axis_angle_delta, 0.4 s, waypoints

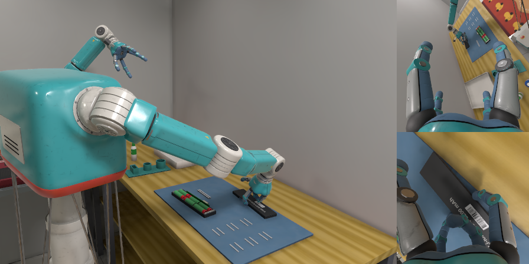R 596 -301 23, 14 39 -91, -29 -86 -42, 67, tips 0 -98 106, 32 0 124, 0 -17 79, -31 0 124. L 460 297 507, 14 -81 -57, -97 0 -25, 126, tips 0 73 123, 73 0 123, 0 -73 123, -73 0 123. Camera -359 -981 619, 67 69 -27, 72 -69 1

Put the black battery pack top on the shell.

right position: 0.0 0.1 0.9; gripper: 6.7; thumb: 0.0 0.0 -0.1; index: -1.4 0.0 -0.4; middle: 0.0 0.0 0.0; ring: 1.4 0.0 -0.4
left position: 0.0 0.0 0.0
